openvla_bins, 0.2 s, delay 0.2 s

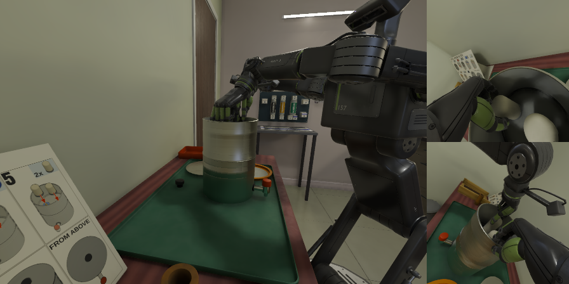R 114 -97 764, -16 99 1, -52 -7 -85, 0, tips 16 41 124, 26 53 125, 6 53 125, -10 43 56, -22 42 51. L 39 -47 651, -1 97 23, 88 -10 46, 39, tips 15 -10 124, 15 -84 125, 7 -44 74, -10 -41 66, -22 -40 59. Base. Camera 359, 1 -97 -23

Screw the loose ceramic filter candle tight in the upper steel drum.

128 128 128 128 128 128 1 128 128 128 128 128 128 128 128 128 128 128 128 128 128 128 128 128 128 128 129 127 80 128 128 128 128 130 128 128 128 128 128 128 128 128 128 128 128 128 128
